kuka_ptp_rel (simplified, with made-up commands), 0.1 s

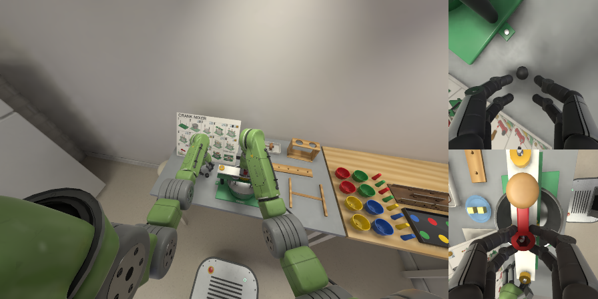R joints -25 3 59 51 127 134 -26, 542 4 200, 14 0 -99, -99 0 -14, 16, tips 18 -16 145, 18 16 145, -18 16 146, -18 -16 146. L joints 6 15 45 26 32 -104 -19, 589 249 51, 0 0 -100, -70 71 0, 34, tips 19 25 146, 18 -25 147, -18 -25 147, -18 25 147. Torso joints 832. Base. Camera 112 18 836, 64 14 -75, 22 -98 0

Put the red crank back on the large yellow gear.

R: PTP_REL {A1 0.03, A2 0.11, A3 -0.06, A4 -0.07, A5 0.03, A6 -0.03, A7 0.00}
R: GRIP(0.7)
L: PTP_REL {A1 0.00, A2 0.06, A3 -0.06, A4 -0.03, A5 -0.01, A6 0.03, A7 -0.01}
L: GRIP(34.5)
